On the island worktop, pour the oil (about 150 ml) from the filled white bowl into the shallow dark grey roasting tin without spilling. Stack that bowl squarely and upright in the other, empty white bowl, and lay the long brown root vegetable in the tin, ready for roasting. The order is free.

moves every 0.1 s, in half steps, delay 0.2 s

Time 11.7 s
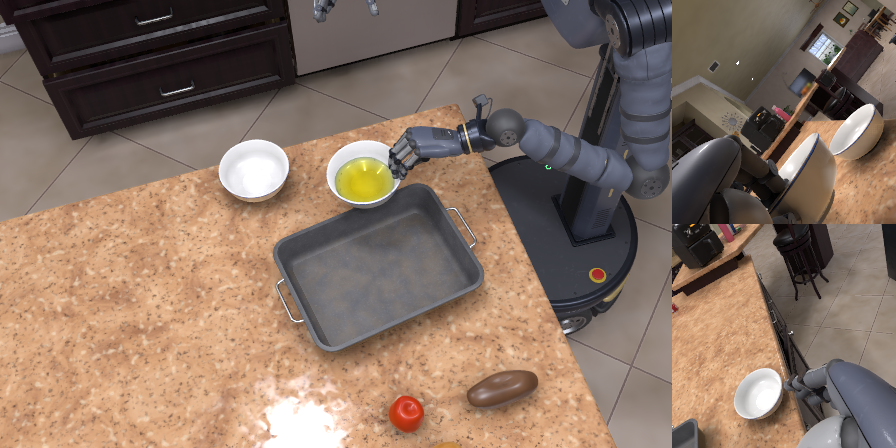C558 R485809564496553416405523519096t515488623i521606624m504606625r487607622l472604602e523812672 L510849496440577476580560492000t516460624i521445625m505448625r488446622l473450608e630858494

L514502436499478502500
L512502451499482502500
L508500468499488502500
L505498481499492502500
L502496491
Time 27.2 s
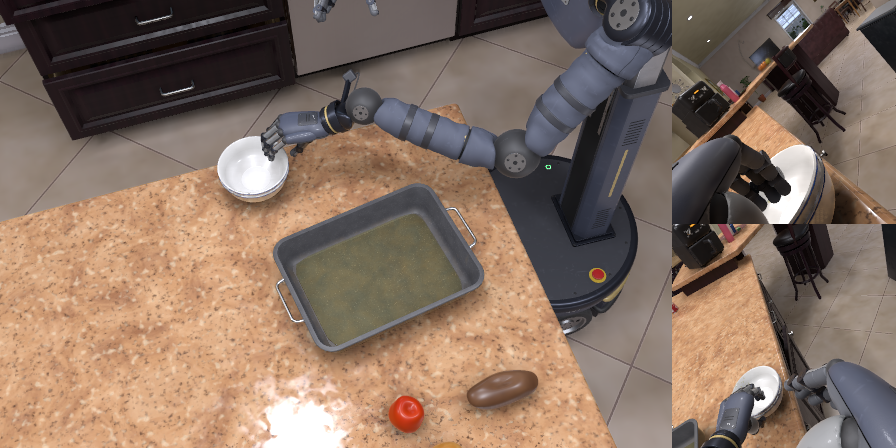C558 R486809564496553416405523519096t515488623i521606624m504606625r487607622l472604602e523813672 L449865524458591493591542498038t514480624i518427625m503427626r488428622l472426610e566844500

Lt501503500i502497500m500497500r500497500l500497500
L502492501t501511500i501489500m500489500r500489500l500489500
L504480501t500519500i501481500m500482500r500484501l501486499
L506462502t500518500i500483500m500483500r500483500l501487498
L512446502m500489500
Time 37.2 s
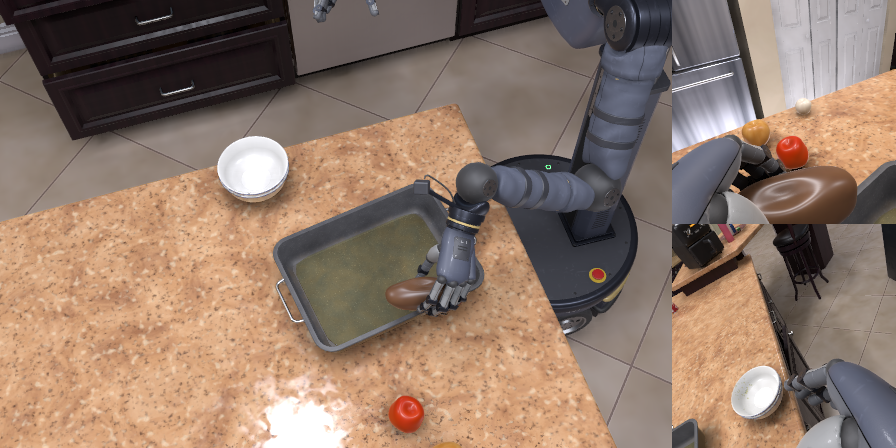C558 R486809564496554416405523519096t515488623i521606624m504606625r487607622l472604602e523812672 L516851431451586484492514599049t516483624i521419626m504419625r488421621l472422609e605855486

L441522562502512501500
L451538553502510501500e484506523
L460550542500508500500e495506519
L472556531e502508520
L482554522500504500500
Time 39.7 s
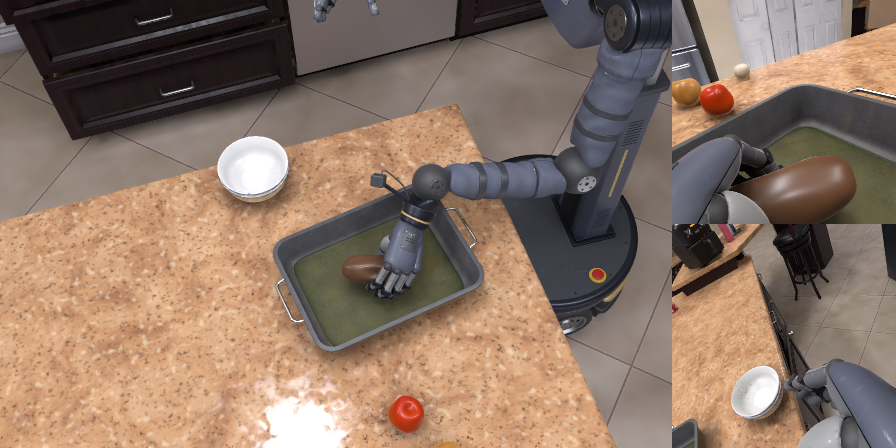C558 R485809564496553416405523519096t515488623i521606624m504606625r487607622l472604602e523812672 L495878453449586490504514599028t515471623i521430624m504425625r487423621l472424609e598859500

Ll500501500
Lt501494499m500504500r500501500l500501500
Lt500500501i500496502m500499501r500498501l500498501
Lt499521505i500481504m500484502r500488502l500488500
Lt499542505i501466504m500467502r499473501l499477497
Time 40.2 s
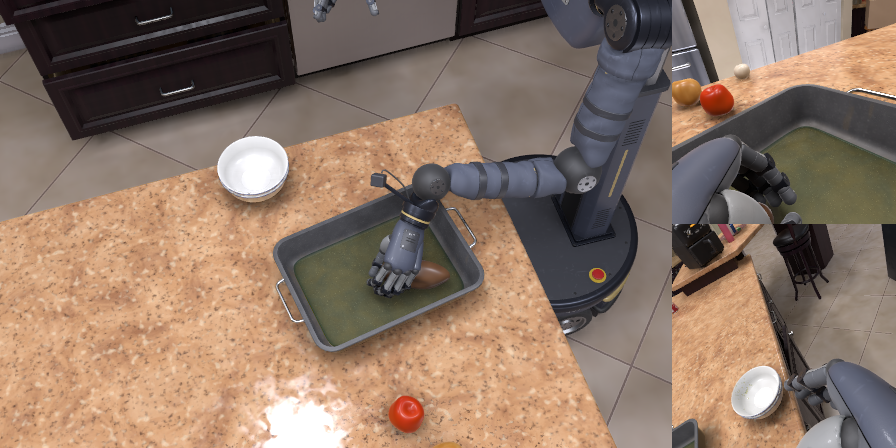C558 R486809564496553416405523519096t515488623i521606624m504606625r487607622l472604602e523812672 L495878453449586490504514599010t517460621i520439623m504432625r488426621l472428609e598859500

Lt499545500i500465500r500477500l499475495
Lt500532496m500479498r500484499l501482494
Lt499517496i500487497m500489498r500491499
L500496500502502501500t500506498r500494499l501496498
L500488500
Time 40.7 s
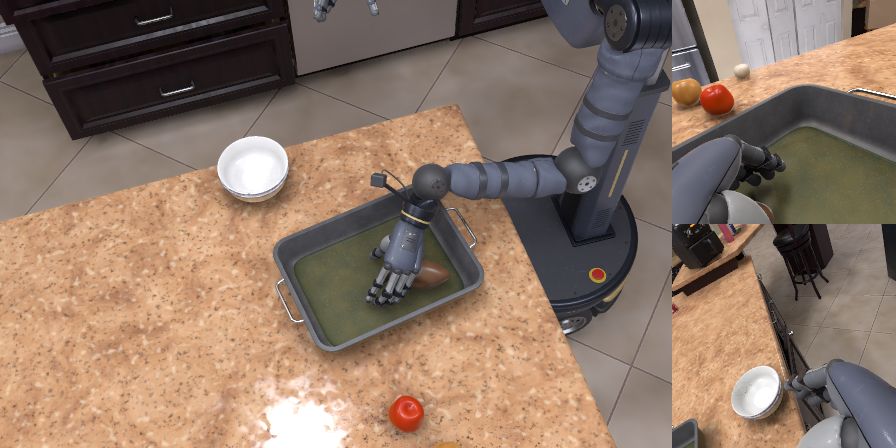C558 R486809564496553416405523519096t515488623i521606624m504606625r487607622l472604602e523812672 L495878453449586490504514599095t516509624i521399626m504398626r488398622l472399604e598859500

L503472500l499498499
L504452501501500498500e493494486
L507438501e491492482
L507432501e489492485
L516430503e492494488
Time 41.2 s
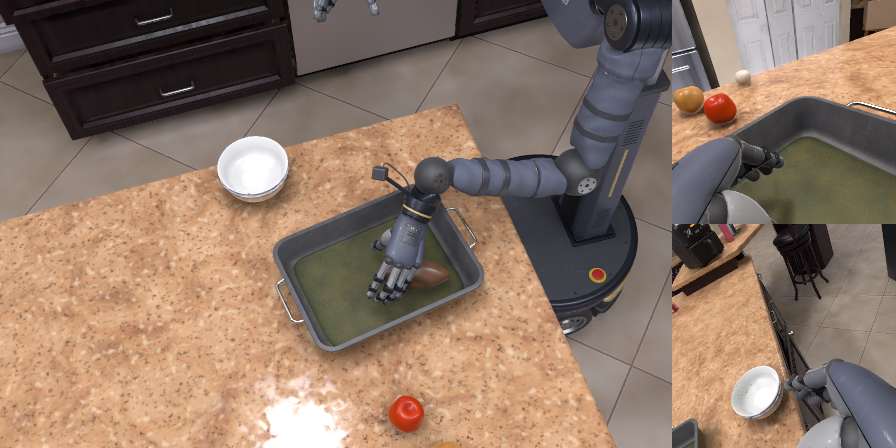C558 R486809564496553416405523519096t515488623i521606624m504606625r487607622l472604602e523813672 L496872453449586491505513599096t515513623i521396625m504393625r488393621l472397603e598859498

L527428505e497494487
L542430506
L558436509
L569442511
L578446513
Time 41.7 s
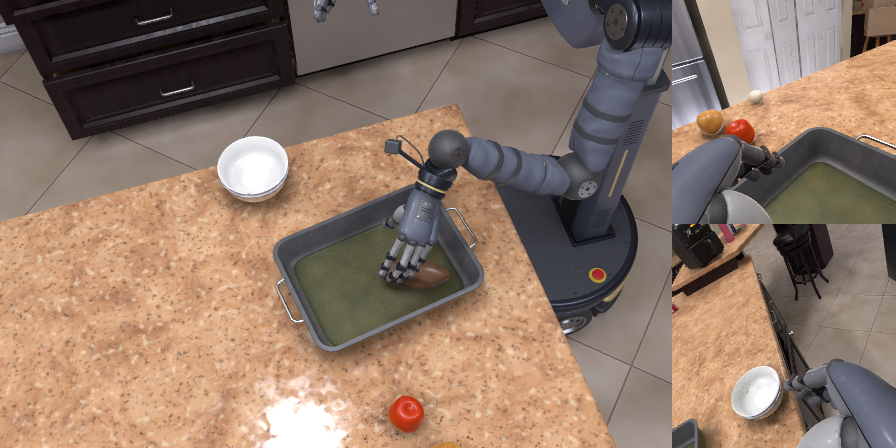C558 R485809564496553416405523519096t515488623i521606624m504606625r487607622l472604602e523812672 L502853454449586491505513599096t515512623i521396625m504393625r488393621l472397603e597857495

L575452513e537502487
L566460511
L550470508
L533482504
L517492501
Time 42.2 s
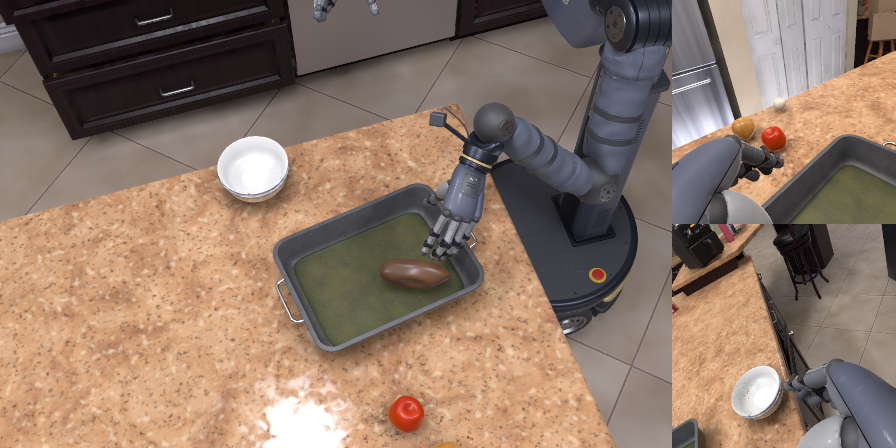C558 R486809564496553416405523519096t515488623i521606624m504606625r487607622l472604602e523812672 L522839457449586491505513599096t515512623i521396625m504393625r488393621l472397603e605858492

hold
L500498500
hold
hold
hold
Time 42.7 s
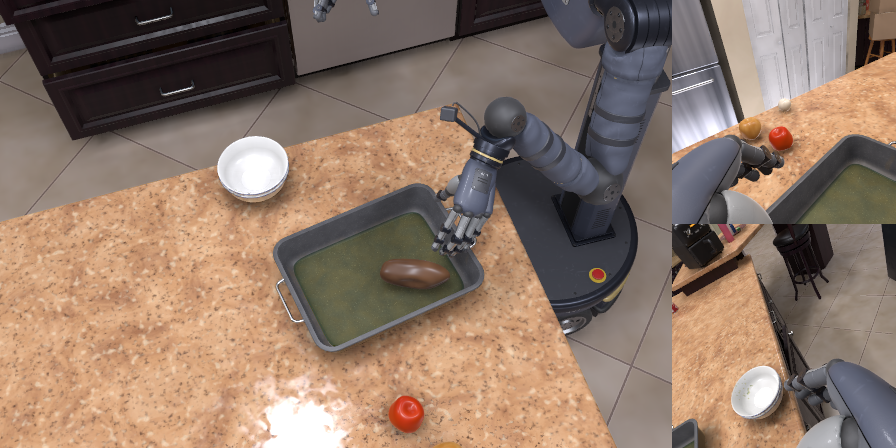C558 R486809564496553416405523519096t515488623i521606624m504606625r487607622l472604602e523812672 L526836458449586491505513599096t515512623i521396625m504393625r488393621l472397603e607858492

hold
hold
hold
hold
hold
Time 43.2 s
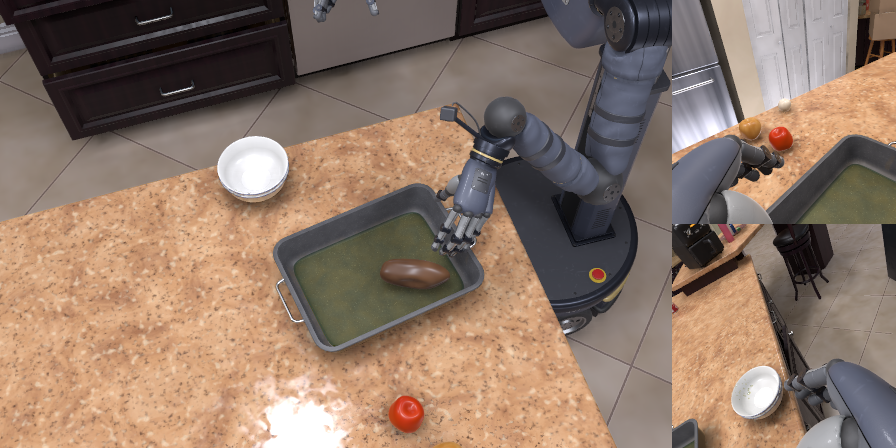C558 R486809564496553416405523519096t515488623i521606624m504606625r487607622l472604602e523812672 L526836458449586491505513599096t515512623i521396625m504393625r488393621l472397603e607858492

hold
hold
hold
hold
hold
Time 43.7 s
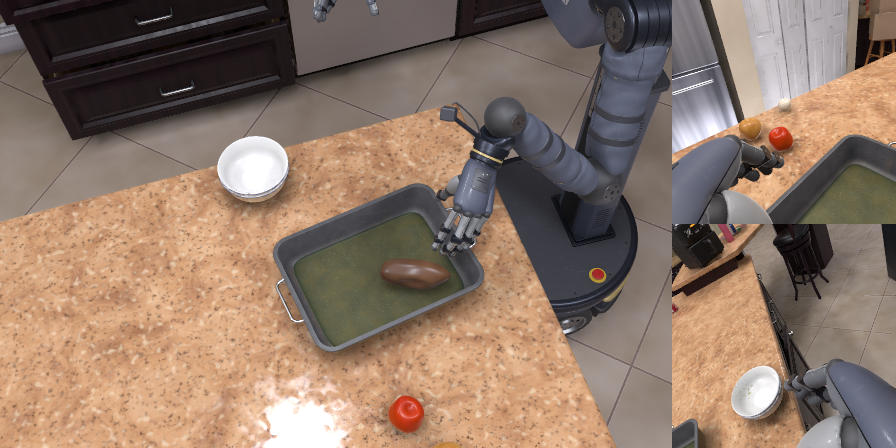C558 R486809564496553416405523519096t515488623i521606624m504606625r487607622l472604602e523812672 L526836458449586491505513599096t515512623i521396625m504393625r488393621l472397603e607858492

hold
hold
hold
hold
hold
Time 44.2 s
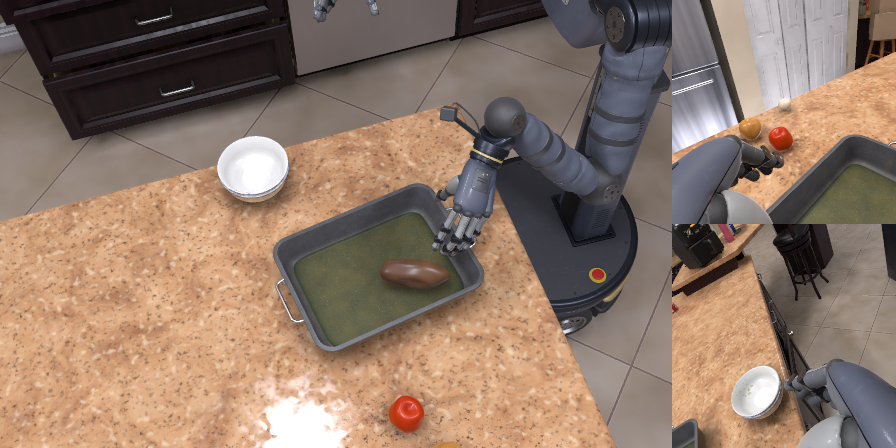C558 R486809564496553416405523519096t515488623i521606624m504606625r487607622l472604602e523812672 L526836458449586491505513599096t515512623i521396625m504393625r488393621l472397603e607858492

done
